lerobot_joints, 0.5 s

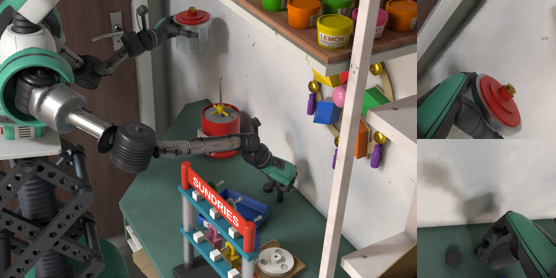R joints 78 52 -91 70 57 -41 64, 655 -349 51, 9 19 -98, 91 -42 0, 4, tips 15 33 124, 16 59 125, 7 45 62, -10 43 56, -22 42 51. L joints 37 16 -44 126 -48 -100 136, 527 132 356, 99 -10 -11, -10 -100 0, 96, tips 14 14 122, 20 -112 120, 3 -110 124, -13 -110 121, -29 -104 102. Torso joints 279. Base. Camera 72 -1568 1147, 24 79 -57, 96 -29 0
{"right_j1.pos": 77.7, "right_j2.pos": 51.7, "right_j3.pos": -90.9, "right_j4.pos": 70.2, "right_j5.pos": 57.3, "right_j6.pos": -40.7, "right_j7.pos": 64.4, "right_grip.pos": 4, "right_thumb_x.pos": 15.3, "right_thumb_y.pos": 33.2, "right_thumb_z.pos": 123.6, "right_index_x.pos": 15.8, "right_index_y.pos": 59.0, "right_index_z.pos": 124.8, "right_middle_x.pos": 6.9, "right_middle_y.pos": 45.1, "right_middle_z.pos": 62.5, "right_ring_x.pos": -10.4, "right_ring_y.pos": 43.4, "right_ring_z.pos": 55.6, "right_little_x.pos": -21.9, "right_little_y.pos": 41.7, "right_little_z.pos": 50.8, "left_j1.pos": 36.5, "left_j2.pos": 16.4, "left_j3.pos": -44.0, "left_j4.pos": 125.8, "left_j5.pos": -47.7, "left_j6.pos": -100.1, "left_j7.pos": 136.0, "left_grip.pos": 100, "left_thumb_x.pos": 13.8, "left_thumb_y.pos": 13.6, "left_thumb_z.pos": 121.8, "left_index_x.pos": 20.3, "left_index_y.pos": -111.7, "left_index_z.pos": 120.0, "left_middle_x.pos": 3.3, "left_middle_y.pos": -110.3, "left_middle_z.pos": 124.2, "left_ring_x.pos": -13.3, "left_ring_y.pos": -109.8, "left_ring_z.pos": 120.9, "left_little_x.pos": -29.2, "left_little_y.pos": -103.8, "left_little_z.pos": 102.1, "t1.pos": 279.0, "forward.pos": 0.0, "left.pos": 0.0, "turn_left.pos": 0.0}

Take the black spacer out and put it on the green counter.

{"right_j1.pos": 77.6, "right_j2.pos": 51.5, "right_j3.pos": -90.9, "right_j4.pos": 69.9, "right_j5.pos": 57.2, "right_j6.pos": -40.6, "right_j7.pos": 64.4, "right_grip.pos": 0, "right_thumb_x.pos": 15.3, "right_thumb_y.pos": 34.2, "right_thumb_z.pos": 123.1, "right_index_x.pos": 15.9, "right_index_y.pos": 58.0, "right_index_z.pos": 124.3, "right_middle_x.pos": 6.8, "right_middle_y.pos": 45.1, "right_middle_z.pos": 62.4, "right_ring_x.pos": -10.2, "right_ring_y.pos": 42.8, "right_ring_z.pos": 55.7, "right_little_x.pos": -21.3, "right_little_y.pos": 40.9, "right_little_z.pos": 51.0, "left_j1.pos": 36.6, "left_j2.pos": 16.3, "left_j3.pos": -44.0, "left_j4.pos": 125.8, "left_j5.pos": -47.7, "left_j6.pos": -100.2, "left_j7.pos": 135.9, "left_grip.pos": 99, "left_thumb_x.pos": 12.6, "left_thumb_y.pos": -10.8, "left_thumb_z.pos": 125.9, "left_index_x.pos": 21.1, "left_index_y.pos": -106.4, "left_index_z.pos": 121.9, "left_middle_x.pos": 5.5, "left_middle_y.pos": -94.1, "left_middle_z.pos": 126.1, "left_ring_x.pos": -11.4, "left_ring_y.pos": -99.2, "left_ring_z.pos": 123.4, "left_little_x.pos": -29.3, "left_little_y.pos": -101.1, "left_little_z.pos": 103.6, "t1.pos": 279.1, "forward.pos": -0.1, "left.pos": -0.1, "turn_left.pos": 0.0}
